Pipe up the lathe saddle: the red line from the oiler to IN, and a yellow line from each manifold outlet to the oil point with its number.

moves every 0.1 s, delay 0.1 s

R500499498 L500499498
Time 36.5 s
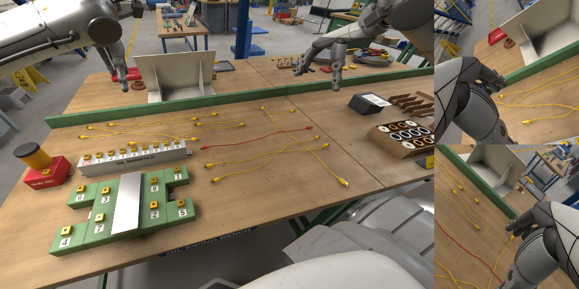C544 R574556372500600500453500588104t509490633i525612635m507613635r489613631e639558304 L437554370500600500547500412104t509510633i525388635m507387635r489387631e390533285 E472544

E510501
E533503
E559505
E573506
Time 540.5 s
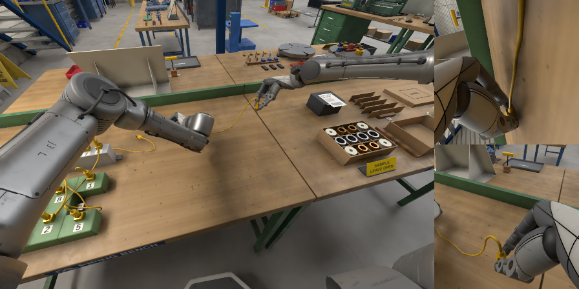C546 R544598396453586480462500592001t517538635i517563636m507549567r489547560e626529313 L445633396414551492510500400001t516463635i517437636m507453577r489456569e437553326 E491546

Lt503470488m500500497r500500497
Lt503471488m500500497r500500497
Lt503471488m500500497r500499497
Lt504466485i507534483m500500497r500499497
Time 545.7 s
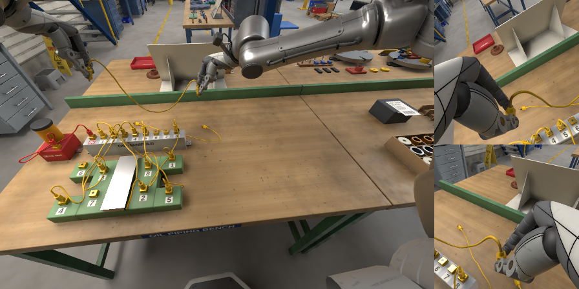C546 R488576388453586481462500593001t517538635i517563636m507549568r489547560e602514328 L415551367514599502511501401002t516462634i517438636m507451568r489453560e368509265 E491546

Lt502481494 B496546522
R504499500 Lt502481494 B497537517
Rt502518493 Lt502481493 B497527512
Lt502481493 B498515507
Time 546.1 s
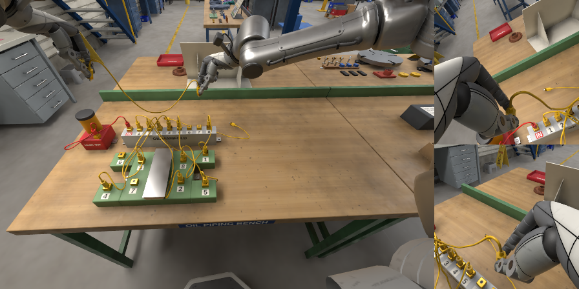C546 R489576388453586481462500593001t517538635i517563636m507549568r489547560e601514328 L415552367515599502511500401002t516462635i517438636m507451568r489453560e367509264 E491546

Lt502481493
Rt502518494 Lt502481493
Lt502481493
Lt502481493
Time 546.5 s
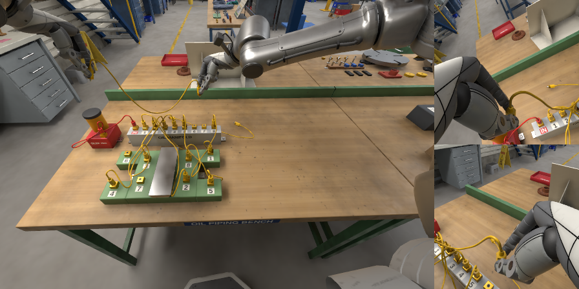C546 R488576388452586481462500593001t517538634i517563636m507549568r489547560e597514328 L415551367514599502511500401002t516462634i517438636m507451568r489453560e364509263 E491546

Lt502481493
Lt502481494
Lt502481494
Lt502481493
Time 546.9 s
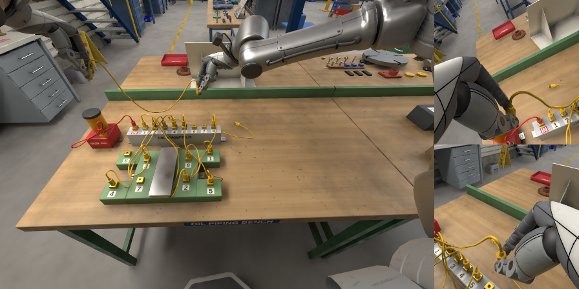C546 R488576388453586481462500593002t516538634i517563636m507549568r489547560e597514329 L415551367514599502511500401002t516462635i517438636m507451568r489453560e364509263 E491546

Lt502481493
Lt502481493
Lt502481493
Lt502481493
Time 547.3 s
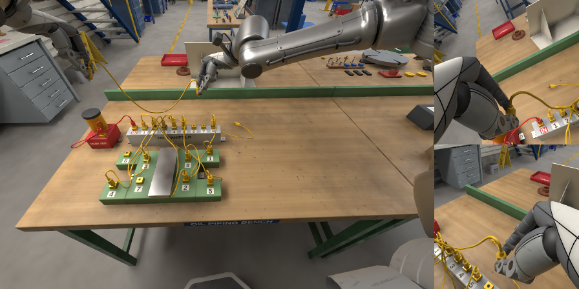C546 R488576388453586481462500593002t516538634i517563636m507549568r489547560e597514328 L415551367514599502511500401002t516462634i517438636m507451568r489453560e364509263 E491546

Lt502481493
R501501499 L501499499500500499500t502481493
R501504499 L501499499500500498500t502481493
R500511499 L500499499501500495500t502481494
R500520499 L499499499501500490500t502481494
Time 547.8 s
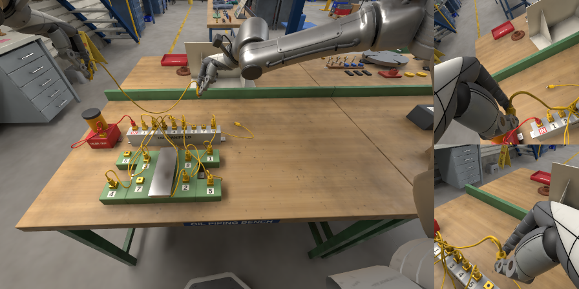C546 R488577388452586481462500593002t516538634i517563636m507549568r489547560e597515329 L415551367517599502511500401002t516462634i517438636m507451568r489453560e364509262 E491546

R501527499 L498500499501500487500t502481493
R501531500 L498500499502500485500t502481493
R500532500 L498499499502499484500t502481493
R500531499e498524508 L498499499502499485500t502481493
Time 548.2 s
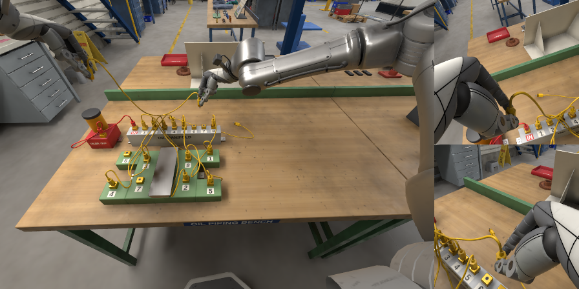C546 R488590388453586481462500593002t516538634i517563636m507549568r489547560e598523331 L414552367536593504511500401002t516462634i517438636m507451568r489453560e361512259 E491546

R501525499 L499500499502500488500t502481493
R501516499 L500500499501500492500t502481493
R501508499 L501499499500500495500t502481493
L501498499t502481493
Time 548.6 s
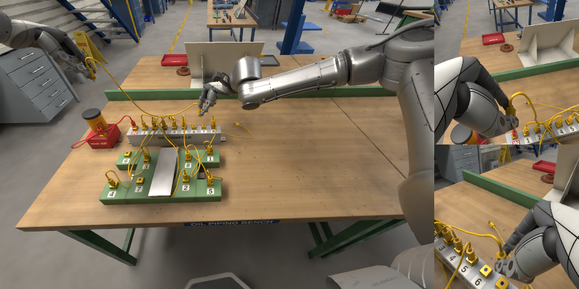C546 R488600388453586481462500593002t516538634i517563636m507549568r489547560e598531334 L414552367550586506511500401002t516462634i517438636m507451568r489453560e359515255 E491546

Lt502481494
L501499498t502481494
Lt502481493
Lt502481493
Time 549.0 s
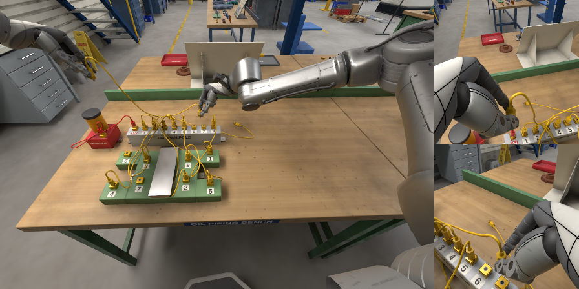C546 R488600389453586481462500593002t516538634i517563636m507549568r489547560e598532334 L414552367551586506511500401002t516462635i517438636m507451568r489453560e359516255 E491546

Lt502481493
R501499500 Lt502481493
Lt502481493
Lt502481493
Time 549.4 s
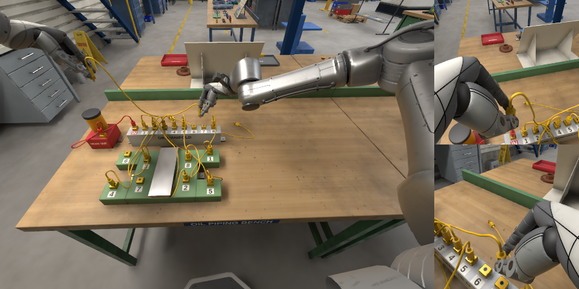C546 R488600389453586481462500593002t516538634i517563636m507549568r489547560e598532334 L414552367551586506511500401002t516462634i517438636m507451568r489453560e359516255 E491546

Lt502481493
Rt502518494i503481492 Lt502481493
R500500498t502518494 Lt502481493
R494504496501500500500t502518494 Lt502481494
R488509493502500500500t502519494 Lt502481494
R485512491502500500500t502519494 Lt502481493
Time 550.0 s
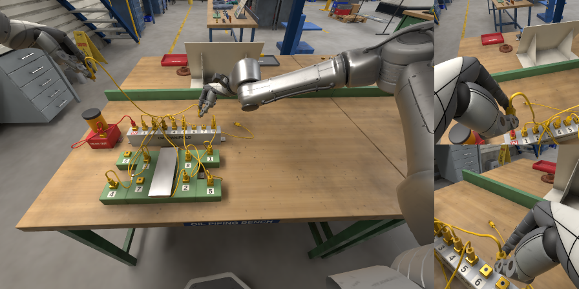C546 R486601388453586481462499593002t516538635i517562636m507549568r489547560e597534335 L414552367551586506511500401002t516462634i517438636m507451568r489453560e359516255 E491546

R485511492502500500500t502519494 Lt502481493
R490509494t502519494 Lt502481493
R498507497t502519494 Lt502481493
R501506498t502519494 Lt502481493
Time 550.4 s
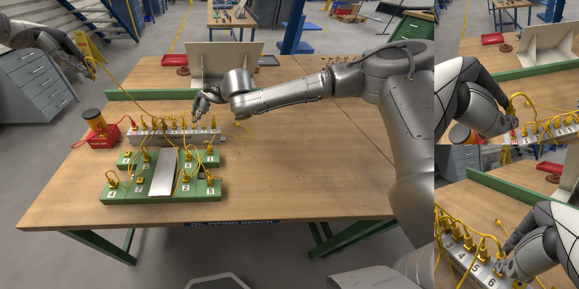C546 R481606386453587483462497593002t516538635i517562636m507549568r489547560e594541337 L414552367551586506511500401002t516462634i517438636m507451568r489453560e359516255 E491546

R501506499t502519493 Lt502481493
R501505499t502519493 Lt502481493
R501503499t502519493 Lt502481493
R501503499t503521493i504480492r500500501 Lt502481493
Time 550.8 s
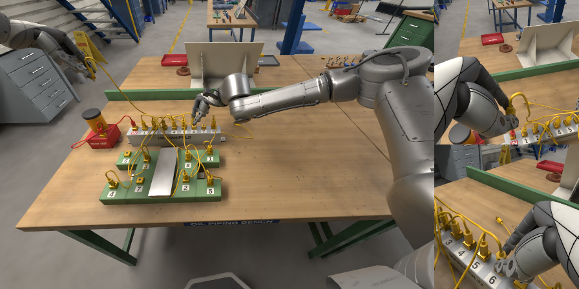C546 R480608386453587483462497593002t516538635i517562636m507549568r489547560e594544337 L414552367551586506511500401002t516462634i517438636m507451568r489453560e359516255 E491546

Rt503524491i505476490 Lt502481494
Rt503528489i505473488 Lt502481494
Rt504531486i506469485 Lt502481493
Rt505536483i508465481 Lt502481493
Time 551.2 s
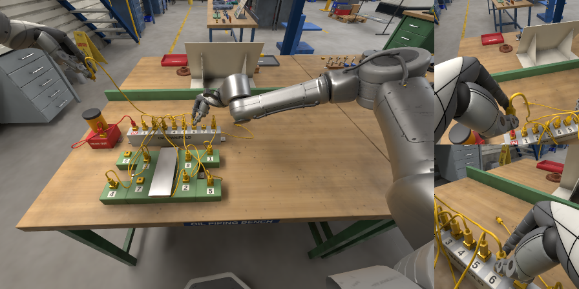C546 R480608386453587483462497593001t516538635i517562636m507549568r489547560e594544337 L414552367551586506511500401002t516462635i517438636m507451568r489453560e359516255 E491546

R501504499t505537482i508463480 Lt502481493
R501507499t505537482 Lt502481493
R501509499t505537482 Lt502481493
R501512499t505536482 Lt502481493
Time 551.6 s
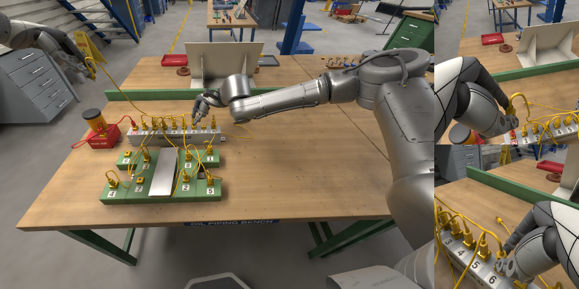C546 R480609386452586484462497593000t517539634i517562636m507549568r489547560e594545337 L414552367551586506511500401002t516462634i517438636m507451568r489453560e359516255 E491546

R501513499t505536482i508463479 Lt502481493
R501514499t505537482i508463480 Lt502481493
R501514499t505537482 Lt502481493
Rt505537482 Lt502481493
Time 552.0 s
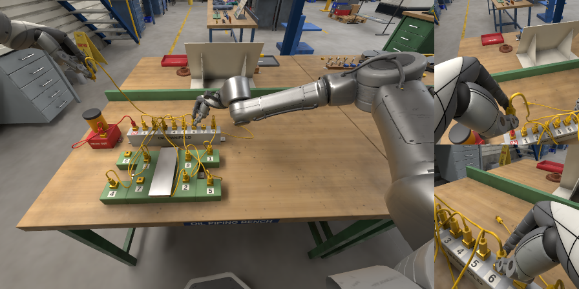C545 R480610387452586484462496593000t517540634i517562636m507549568r489547560e594546338 L414552367551586506511500401002t516462634i517438636m507451568r489453560e358516256 E491546

Rt505537482 Lt502481494
Rt505537482 Lt502481494
R500509498t505537482 Lt502481493
R500506498t505537482e498500501 Lt502481493
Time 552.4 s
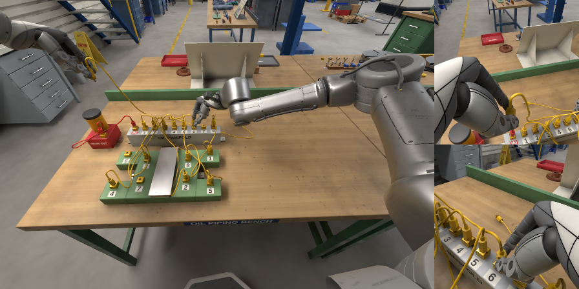C545 R480611387452586484462496593000t517540634i517562636m507549568r489547560e594547338 L414552367551586506511500401002t516462635i517438636m507451568r489453560e359516256 E491546

R500502498t505537482e497497501 Lt502481493
R500501498t505537482e497498501 Lt502481493
R500500498t504530486i506470485 Lt502481493
Rt501512496i502488496 Lt502481493
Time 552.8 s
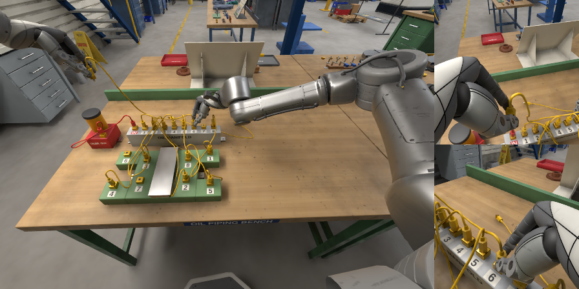C546 R480610386453587483462497593000t517539634i517562636m507549568r489547560e594545337 L414552367551586506511500401002t516462634i517438636m507451568r489453560e359516255 E491546

R501501498t500499500i500501500 Lt502481493
Lt502481493
Lt502481494
Rt500499500i500500499 Lt502481494
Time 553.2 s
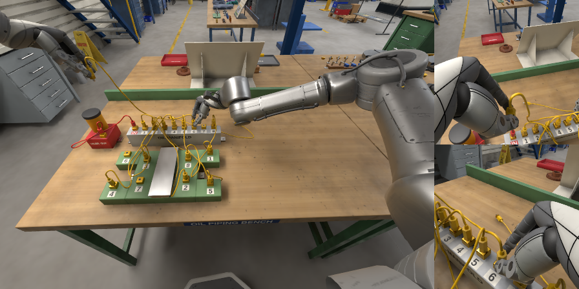C546 R480611386453587483462497593004t516538634i517565636m507549568r489547560e594545337 L414551367551586506511500401002t516462634i517438636m507451568r489453560e359516255 E491546

Rt500498500i500501500 Lt502481493
R502497500t499494499i499505499m500500502r500499503 Lt502481493
R505492500t499493500i499507500m500498507r500497506 Lt502481493
R508486501t499495500i499505500m500499505r500497507 Lt502481493
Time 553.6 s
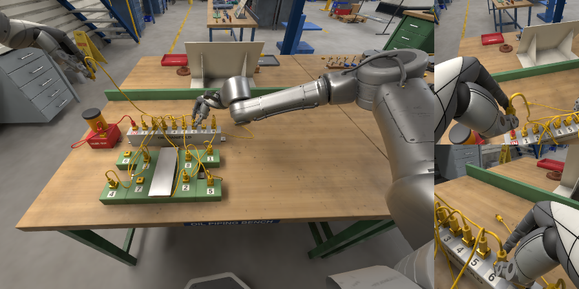C546 R481610386453587483462497593009t516534634i517568635m507549569r489546562e594545337 L414551367551586506511500401002t516462634i517438636m507451568r489453560e359516255 E491546

R511481502i500501500m500499507r500499506 Lt502481493
R518474502501501498500m499501504r500500504 Lt502481493
R524470501500502496500m499500502r500500503 Lt502481494
R530469500500502494500m500500502e509459487 Lt502481494
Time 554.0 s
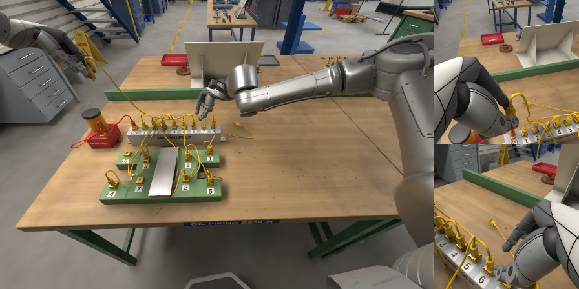C546 R487601387454588485463497593013t515530634i516571635m507548577r489544570e598538335 L414552367551586506511500401002t516462634i517438636m507451568r489453560e359516255 E491546

R533470499500503493500m500500502e510458484 Lt502481493
R538469498501504491500m500500502 L501499499t502481493
R541468497501505489500m500500502 L501500499t502481493
R543471496500505488500 L502506498t502481493
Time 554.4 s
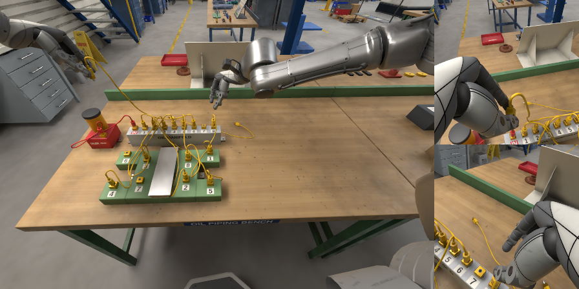C546 R502588387463592488468500595013t515530634i516571635m507548579r489544571e604521328 L414551367551586506511500401002t516462634i517438636m507451568r489453560e359516255 E491546

R544474496500505487500 L502513497t502481493
R544481496501506486500e510477481 L502524495t502481493
R543487496502506486500e508482484 L502533494t502482494
R545491497502507485500e509487486 L502542493t502482494
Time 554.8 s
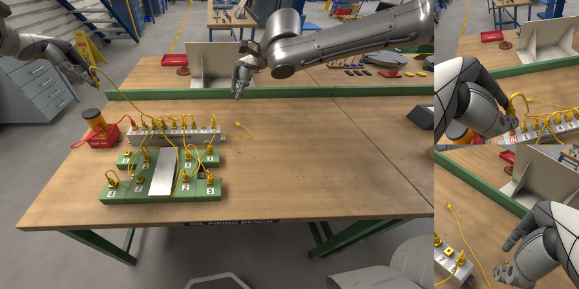C546 R521579386480598491477504597013t515530634i516571635m507547580r489544571e610509318 L415559366551586506511500401002t516462634i517438636m507451568r489453560e358517255 E491546

R547494497503507483500e508490487 L503548492t502481494
R547494497503507483500e507492488 L503550491t502481493
R545495497502507484500e507494490 L503548491t502481493
R546495497502507484500e506495491 L503547492t502481493
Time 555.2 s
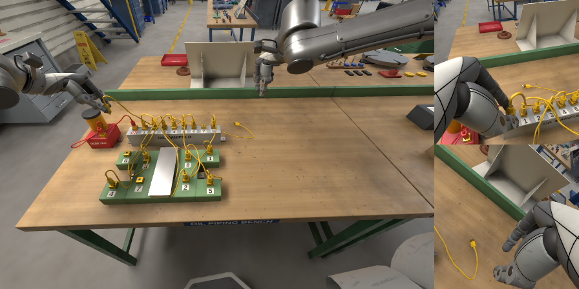C546 R542576385501600496488504599013t515530634i516571635m507547580r489544571e616504311 L416580363551586506511500401002t516462635i517438636m507451568r489453560e356523254 E491546

R547495497503507483500e506496491 L503549492t502481493
R542496497503506485500e505498493 L503545492t502481494
R536496498502505487500 L502538493t502481494
R526497498501504490500 L501527495t502481494
